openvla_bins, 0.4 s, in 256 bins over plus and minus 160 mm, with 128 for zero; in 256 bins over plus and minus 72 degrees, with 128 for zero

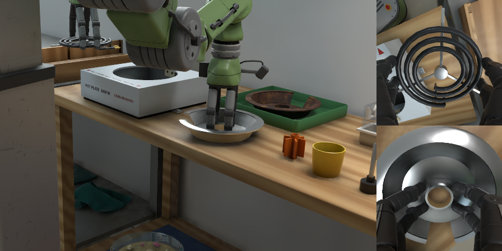R 71 -1 1182, -4 95 31, -16 30 -94, 37, tips 19 -27 147, 18 27 146, -18 27 146, -18 -26 146. L -277 -229 1470, -4 95 31, -37 -30 88, 124, tips 19 70 147, 18 -70 146, -18 -72 147, -18 69 147. Base. Camera 384, 4 -95 -31

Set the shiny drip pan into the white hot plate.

128 128 129 128 128 128 56 128 133 128 128 125 128 128 125 128 128 133 128 128 128 128 128 128 128 221 128 128 128 128 128 128 128 128 128 128 128 128 128 128 128
